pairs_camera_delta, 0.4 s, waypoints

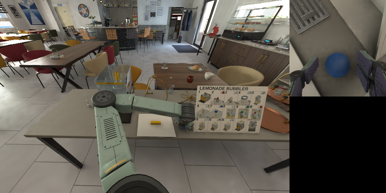R 252 186 643, 26 47 85, 82 36 -45, 70. Base. Camera 579, 0 -78 -62

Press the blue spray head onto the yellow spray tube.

position x=+0 y=+5 z=+3 rotation rx=+0.1 ry=+0.0 rz=+0.0 | base forward=+0 left=+0 turn_left=+0.0
